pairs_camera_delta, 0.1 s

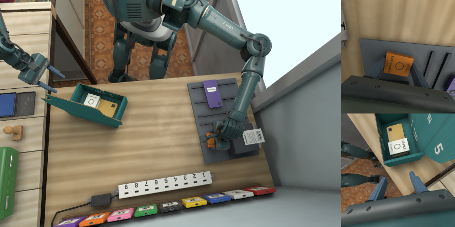R -471 -127 772, 38 41 83, -27 91 -32, 60. L 193 119 836, -9 32 94, -3 -95 32, 67. Base. Camera 836, 9 -31 -95

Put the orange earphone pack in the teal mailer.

L: position x=+0 y=+0 z=+0 grip=-4 | base forward=+0 left=+0 turn_left=+0.0
